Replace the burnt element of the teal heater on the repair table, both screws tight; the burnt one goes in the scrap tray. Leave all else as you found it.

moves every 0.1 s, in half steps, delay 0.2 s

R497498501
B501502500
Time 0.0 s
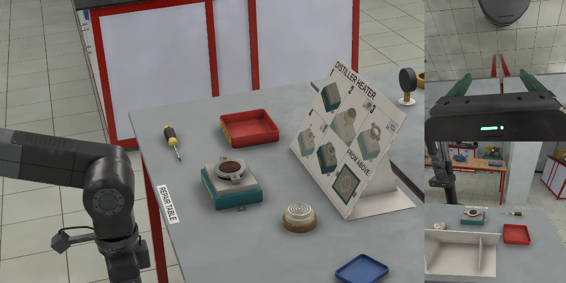C527 R449695478500600500475500597110e365598487

B504507500
R499500502 B509514500
B513521500
B517527500
B520533500
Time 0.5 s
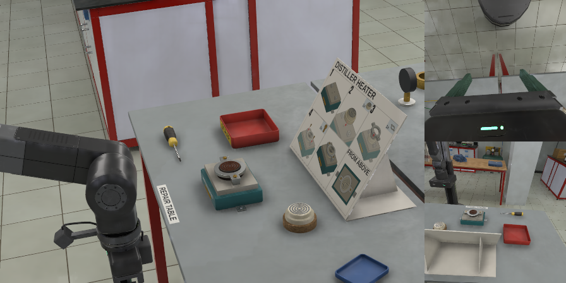C527 R451695484500600500475500597110e367598493

B524539500
B527544501
B530549501
B532552500
B534555500
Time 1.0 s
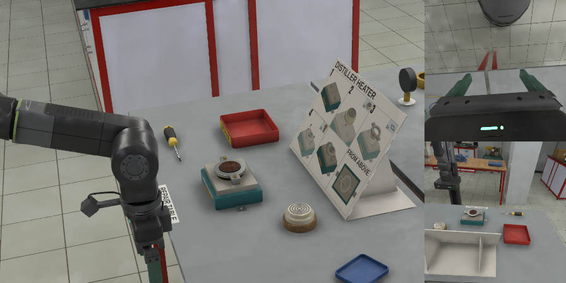C527 R458695509500600500475500597110e375598518

B536558500
B537560500
B537560500
B537560501
B536559501
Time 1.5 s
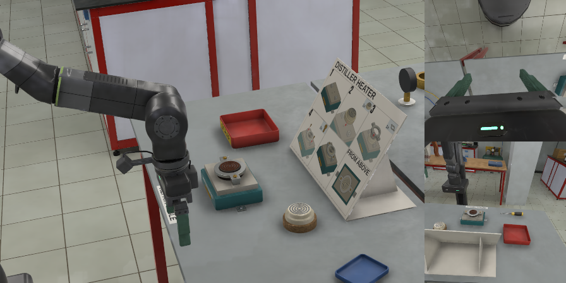C527 R469695545500600500475500597110e386598554

B535558500
B534555500
B532552500
B530548500
B527543500
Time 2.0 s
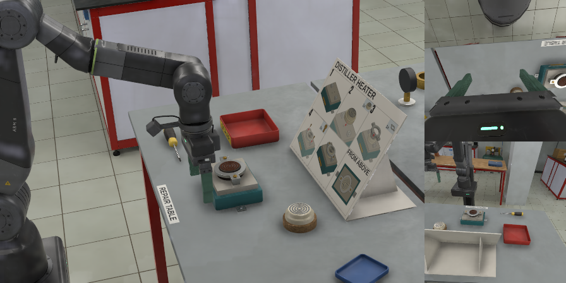C527 R480695580500600500475500597110e396598588

B524538501
B520533501
B516527500
B512520500
B508513500
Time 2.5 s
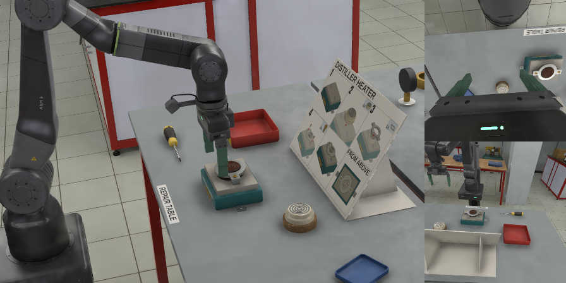C527 R487695603500600500474500597110e403598611

B504506500
hold
hold
R491504528501508498460
R483512561501518496460
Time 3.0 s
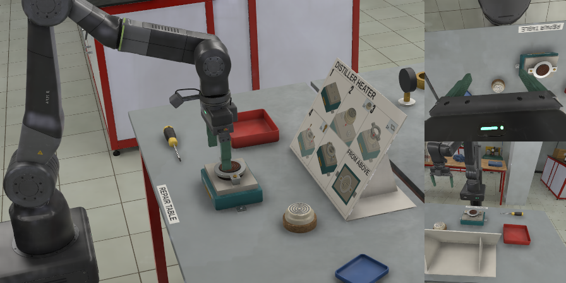C527 R488695606500600500474500597110e404598615

R477514586500524493460
R473518596501528491460
R473518600501528491479
R473518600500528493500
R473520600502530494500
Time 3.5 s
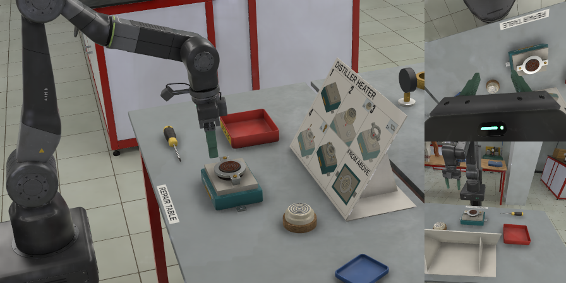C527 R482699628506600500496501600067e398596619

R473520600503530492500
R473518600501530491500
R471518599498528492500
R473520600500528493500
R473520600500530493500
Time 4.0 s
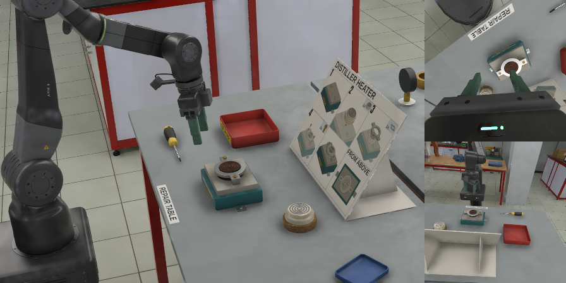C527 R475704656513599496524501597066e396597626

R474518598497530493500
R474518598497528493500
R472520597497528493500
R471520596497530493500
R472518597497530493500
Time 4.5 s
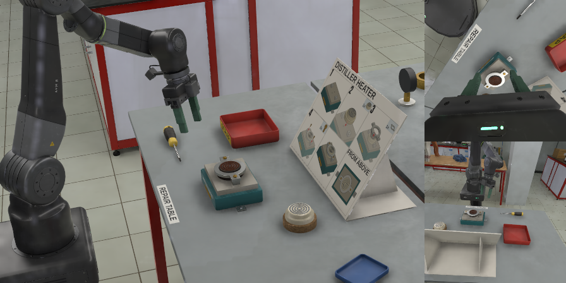C527 R467710683518598489550501587066e398600641

R472518597497530493500
R472518597497528493500
R471518596496528495500
R471518596496530495500
R472520595496530495500
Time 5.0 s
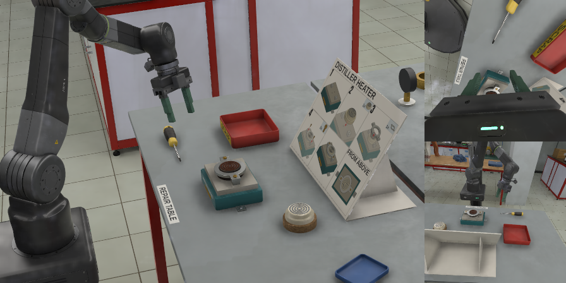C527 R458715713519596478574500567066e400608661

R472518595495528497500
R469518595495528497500
R470522593495530497500
R472530590495530497500
R473548581497530498500
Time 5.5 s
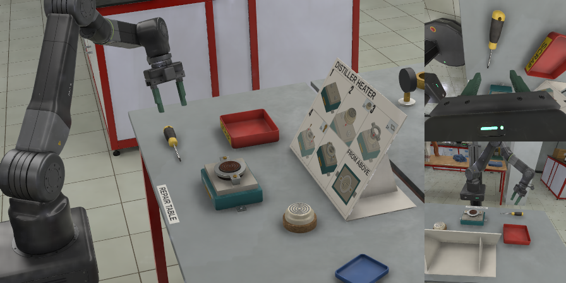C527 R451721736516594469589500546066e400624683

R476562566497528498500
R483562542498524499500
R489554519500516500500
R495530507502508501500
R497510501
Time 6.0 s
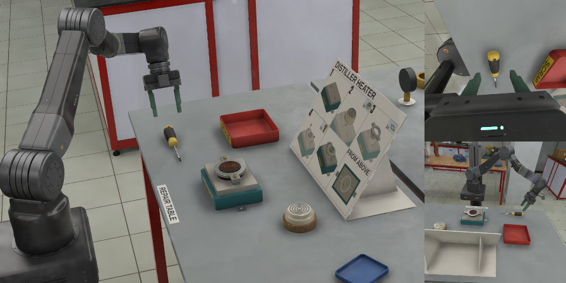C527 R446736752509592463597500524066e402642699

hold
hold
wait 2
R499496497
hold
R499496497
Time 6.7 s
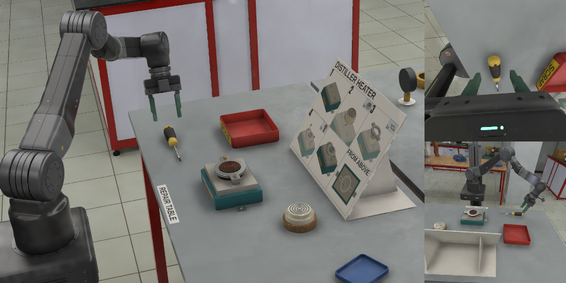C527 R445737752508593464597500523066e402643699

hold
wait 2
R500518490500500500489
R501538481
R502548479
R502546479
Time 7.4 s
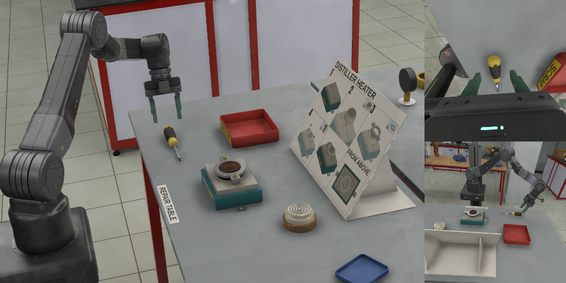C527 R446742750508593463597500523055e402644699

R501538481
R502526487501500498460
R500512493501500498460
R499502494500500500466
hold
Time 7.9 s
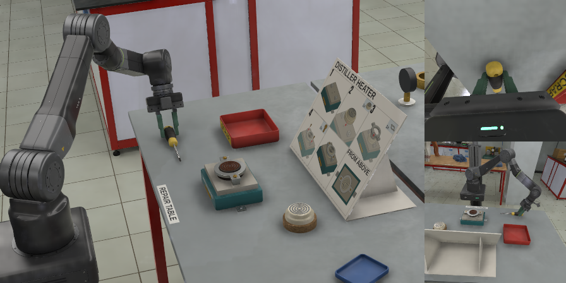C527 R446750747509593464597500523033e403645700

R499498497502502501500
R501480496508502503500
R503456495517500504500
R507430493532500507500
R510418492545500509500
R515412486549500509500
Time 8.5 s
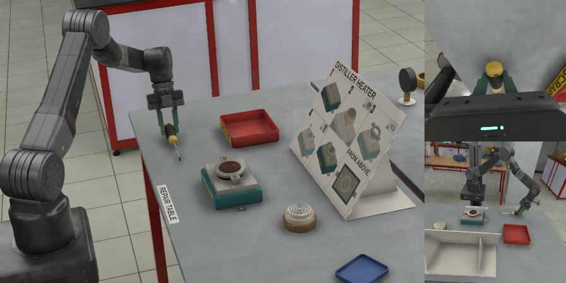C527 R447744747506596472597500523033e404636693

R516414480550500512500
R518424474550500512500
R520434468551500511500
R520442460553500512500
R522446454551500513500
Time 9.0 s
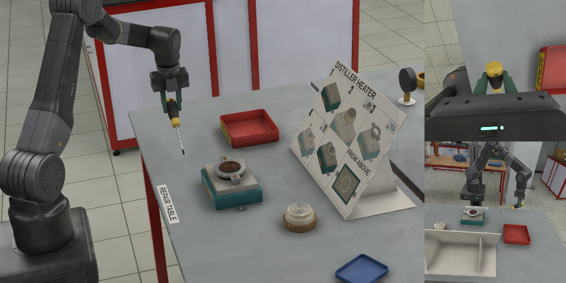C527 R452723742496598519597500523032e405613667

R523452448550498512500
R523458445551498511500
R523466441551500511500
R525470439551500513500
R526478438551498513500
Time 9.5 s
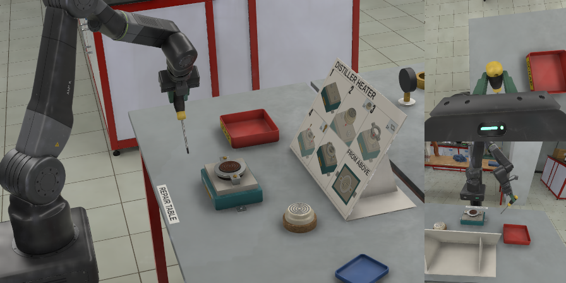C527 R458710729486577563597500523032e410605646

R527486436553498512500
R526494433553498512500
R525498435550500512500
R522502447542500509500
R515504460532498507500
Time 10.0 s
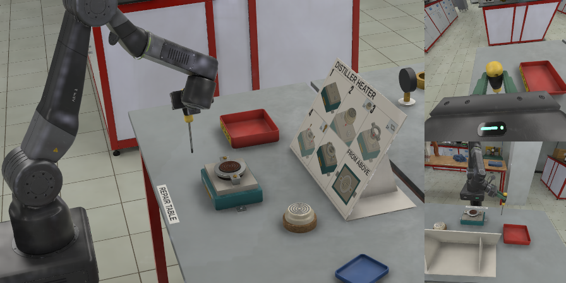C527 R466706712479537591597500523032e428610636

R506502477518498502500
hold
R497498501500500500500
hold
R498500499
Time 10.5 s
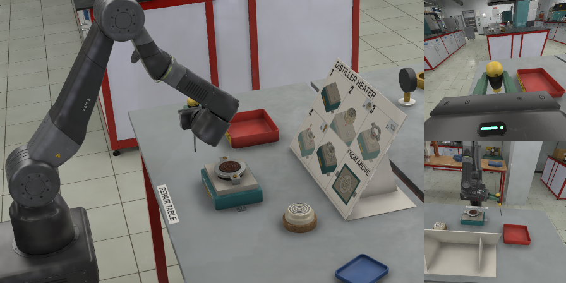C527 R469707705478518596597500523032e436615633

R500512490
R502524482
R505524479499500502500
R504518476497500501500
R504514469496500499500
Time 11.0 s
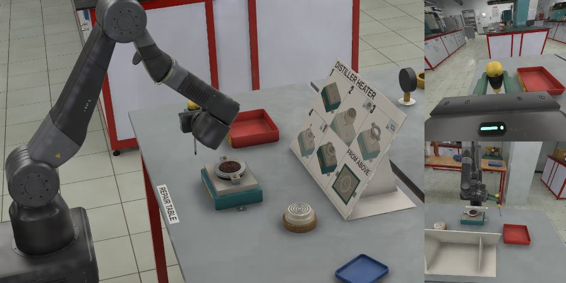C527 R470710702478518596597500523032e440617633

R506512463492500497500
R507516466483500496500
R506514470477500494500
R505512475476502493500
R504510476478502493500
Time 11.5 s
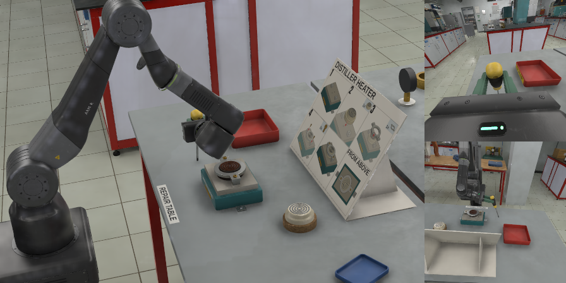C527 R472714693477527594597501523032e440616629

R503510475477500494500
R503512475476500496500
R503512478475500495500
R502512479473500494500
R502512479470500494500
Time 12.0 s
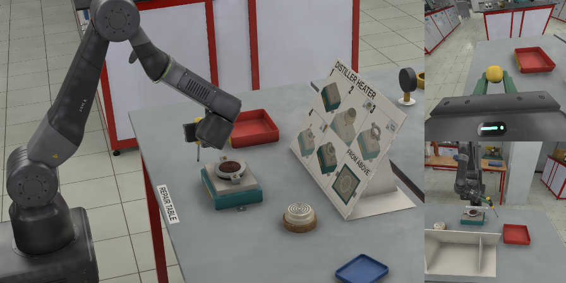C527 R473717687480544588597500522032e434612628

R502512479472500495500
R502512479473500494500
R502510479473498494500
R502510479473500494500
R504512481470500494500
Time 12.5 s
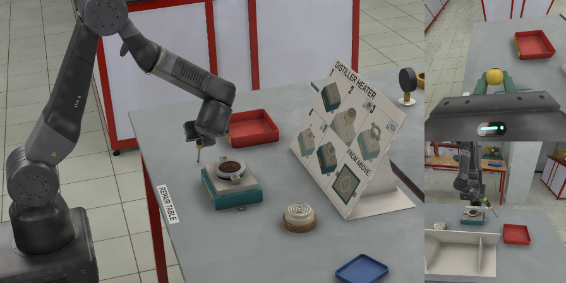C527 R474719682482563576597500523032e427608628

R504512481470500494500
R502510482473500494500
R501506488482500495500
R498496496
R497468501489504498500
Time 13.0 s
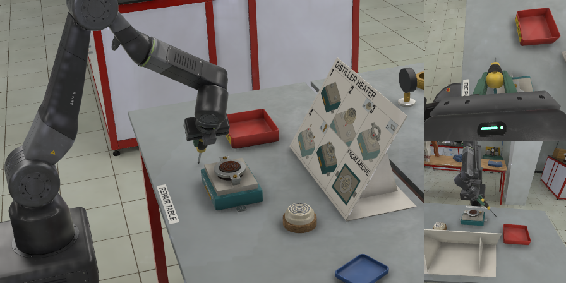C527 R475722678485577562597500523032e423606630

R496434502485508497500
R497406498482516498500
R498396492478524497500
R502396494470536499500
R506402499464544500500
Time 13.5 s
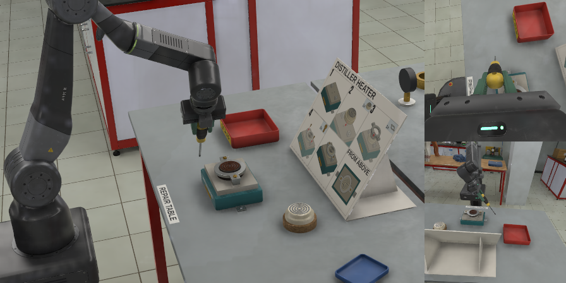C527 R475706677492585552599500514031e405599626

R513420502460550502500
R522440500459554506500
R533464494463560511500
R543484483468562515500
R541496479475554515500
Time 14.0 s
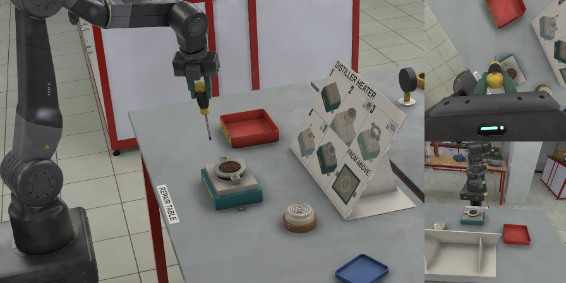C527 R479685677506598518595500469031e398597629

R531500483483542510500
R517500490491522506500
hold
R497498498500502500500
hold
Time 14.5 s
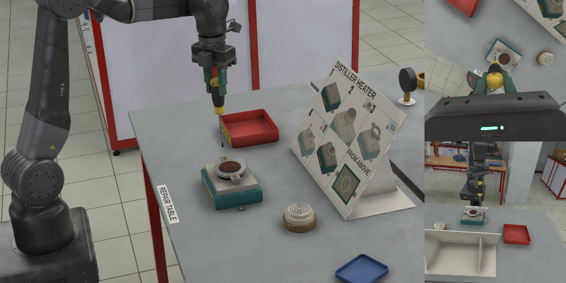C527 R488684673500600500577500437031e407601635

hold
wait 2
R498500499
R497500501
hold
hold
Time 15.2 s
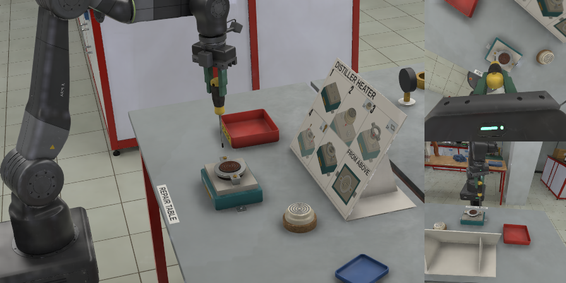C527 R487684673500600500577500436031e407601635

hold
R502516501
R505532506499500502500
R505534506
R503524502
R498518499
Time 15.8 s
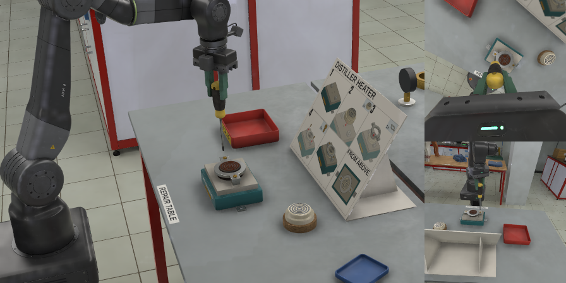C527 R488689675499600499577500436031e410602637

R498516499498492499500
R499510497498450499500
R501506496500406500500
R503506495500384500500
R504506498499380502500
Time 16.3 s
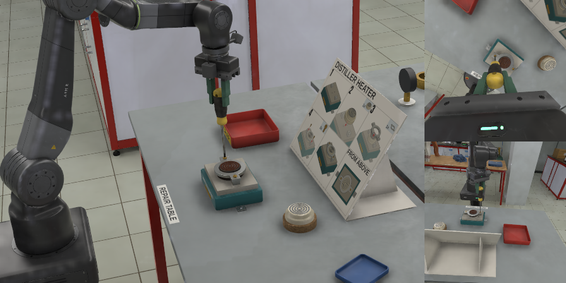C527 R489692675500600499591500458031e410602637

R503506499497380501500
R503506499498380499500
R503504499500382500500
R502504501500382500500
R501504503500380500500
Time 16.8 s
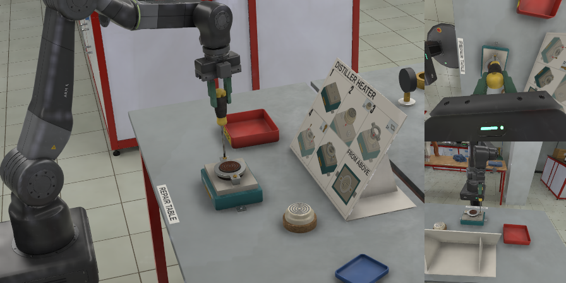C527 R490693675502600499578500563031e411603638

R501504503500380500500
R499504504500382500500
R498504503500382500500
R498504503500380500500
R496504502500380500500
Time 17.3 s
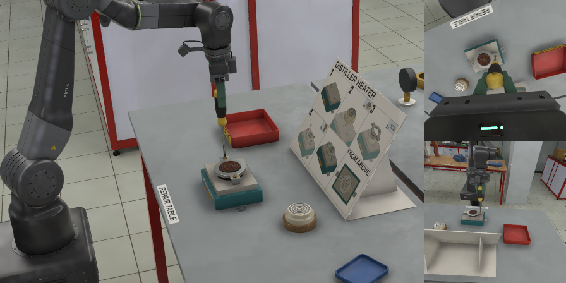C527 R490693676502600501467500594031e411603638

R494504501500380500500
R494504501500380500500
R494504501500382500500
R493504500500382500500
R494504498500380500500
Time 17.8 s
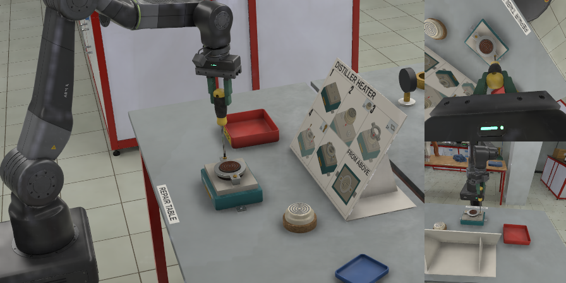C527 R489692677500600502401500511031e411603638

R494504498500380500500
R495504497500382500500
R495504494500382500500
R496504495500380500500
R497504493499380502500
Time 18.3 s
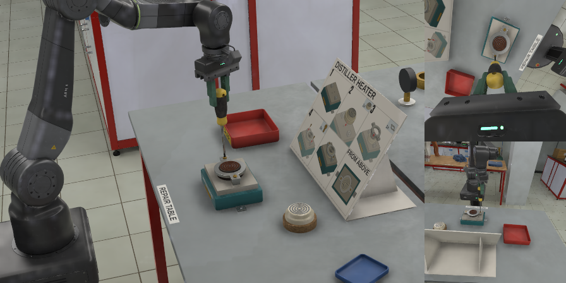C527 R488692676499600501437500422031e410603638

R499504494499380502500
R497504493500390500500
R498504496500432500500
R498504496500474500500
hold
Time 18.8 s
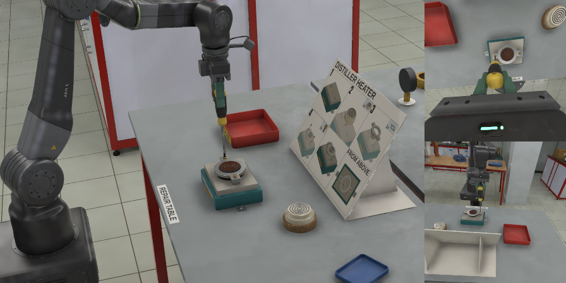C527 R488692675499600500536500407031e410602637

hold
R500496500499502502500
R500488500499510502500
R498486499500548500500
R497492501501590498500
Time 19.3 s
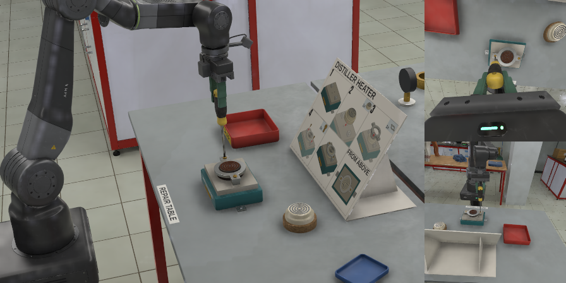C527 R488692675499600499540500408031e410603638

R499496502500608500500
R501498503500612500500
R501498503500614500500
R499498502500614500500
R500498500500612500500
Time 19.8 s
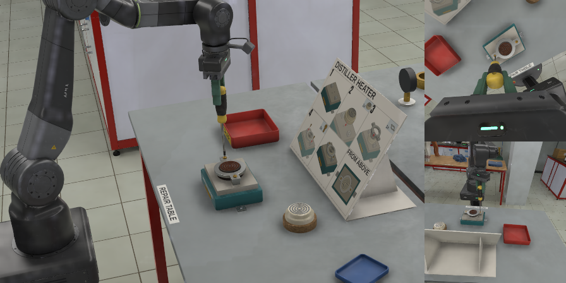C527 R489691676499600501455500410031e410602637

R500498500500612500500
R503498499500614500500
R503498499501614498500
R502498497501612498500
R501498496500612500500
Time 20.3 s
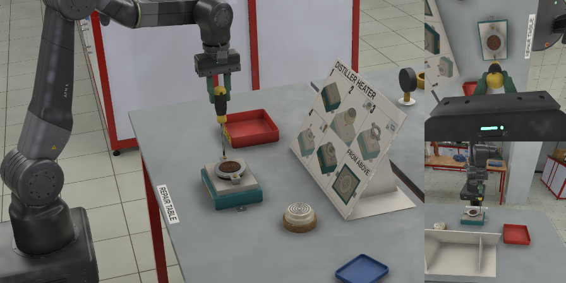C527 R489691677500600501400500496031e410602637

R502498497500614500500
R501498498500614500500
R499498497502612501500
R499498494502612501500
R499498494500614500500
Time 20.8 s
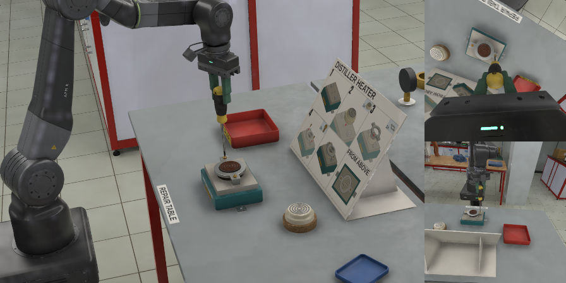C527 R490691676501600501458500591031e410603637

R497498493500614500500
R496498495500614500500
R496498495500614500500
R496498495500612500500
R496500495500604500500
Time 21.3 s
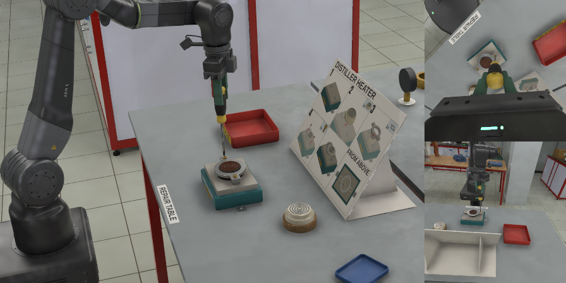C527 R490691675501600499560500580031e410603637

R497506498501566498500
R497514498501516498500
R498510499500456500500
R502504501500410500500
R501504503500390500500
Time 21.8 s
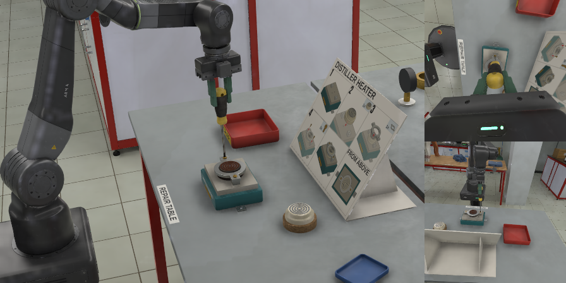C527 R490692675501600499584500554031e411603638

R501504503500386500500
R499504502500384500500
R499504502500384500500
R498504503500384500500
R498504503500384500500
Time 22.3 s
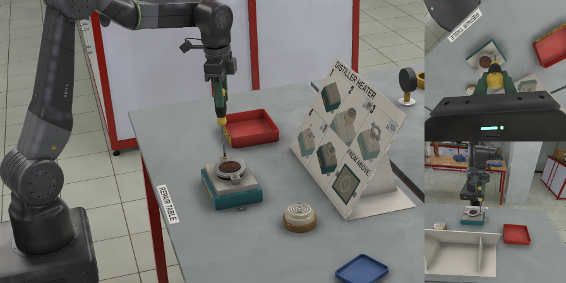C527 R490692676502600500495500600031e411603638

R496504502500386500500
R494504501500386500500
R494504501500384500500
R494504501500384500500
R496504499500384500500
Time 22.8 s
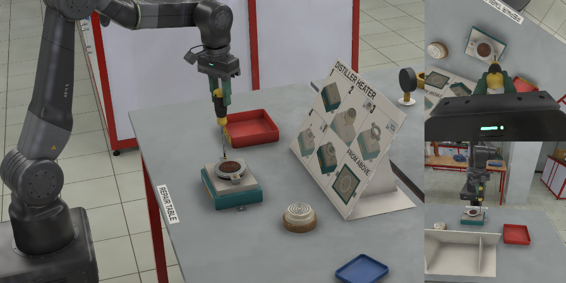C527 R490692676501600502415500553031e411603638

R494504498500384500500
R494504498500386500500
R495504497500386500500
R495504497500384500500
R496504495500384500500
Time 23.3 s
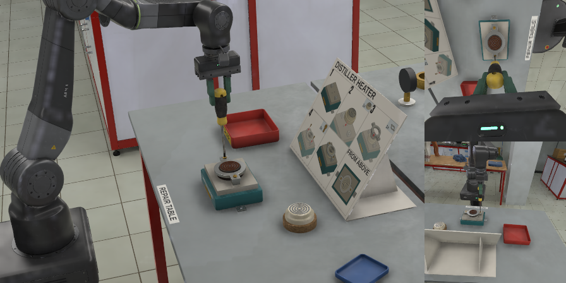C527 R489692676500600502413500451031e410603638

R496504495500384500500
R498504496500386500500
R498504496500386500500
R499504494500392500500
R498504496500432500500
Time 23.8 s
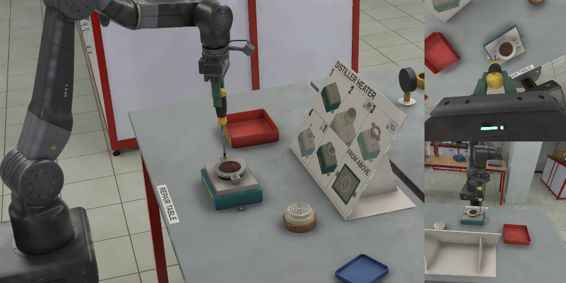C527 R488692676498600500501500400031e411603638

R498504499500474500500
R498504499
hold
R498502499
R498494499
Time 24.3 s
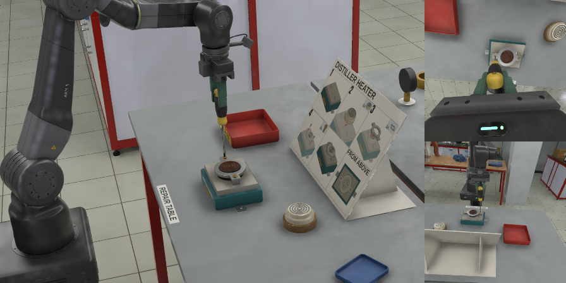C527 R488692675499600499541500409031e411603638

R498488499500508500500
R497486501500548500500
R497492501500590500500
R499498502500608500500
R499498502500612500500
R499498502500612500500
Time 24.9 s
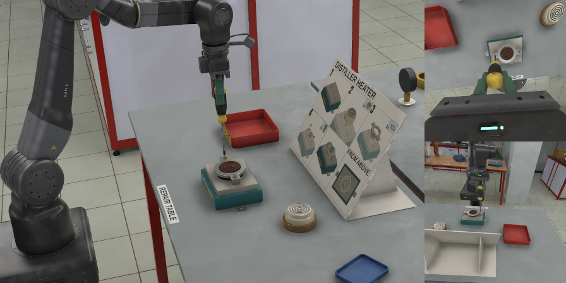C527 R488691676498600500497500400031e410602637

R501498503500614500500
R502498501500614500500
R502498501500612500500
R501498498500612500500
R501498498500614500500
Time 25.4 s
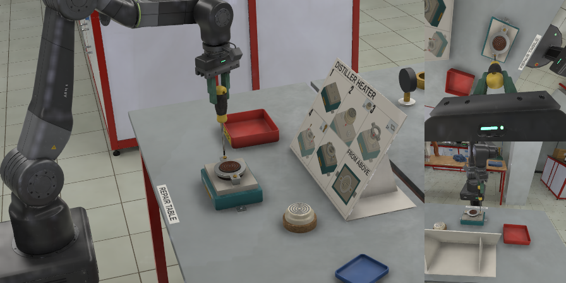C527 R489691677499600501411500455031e410602637

R502498497500614500500
R502498497500612500500
R501498496500612500500
R499498497500614500500
R499498497500614500500
